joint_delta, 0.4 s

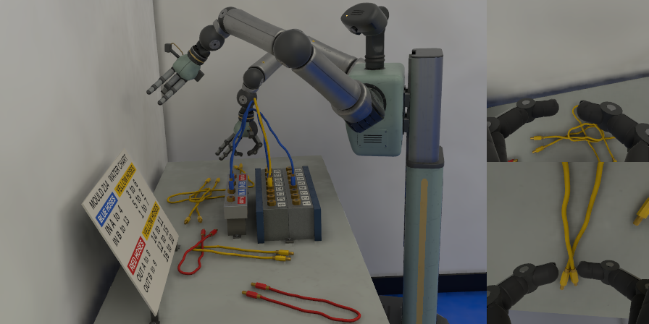R joints 119 15 -120 100 -66 17 139, 544 -82 81, 10 -6 -99, 83 55 5, 17, tips 0 -18 129, 23 101 131, 0 17 130, -23 103 129. L joints 146 45 -120 94 -67 6 -131, 676 299 402, 71 0 -71, 0 -100 0, 17, tips 0 18 129, 23 -100 131, 0 -16 130, -23 -100 131. Torso joints 621. Base. Camera -75 1980 726, 28 -91 -30, -96 -27 -5

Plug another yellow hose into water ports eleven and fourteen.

R487496497496504489501500t500500500i500503497m500500500r500500500 L500499500499500500499501t500500500i500497497m500501500r500498498 B500500500
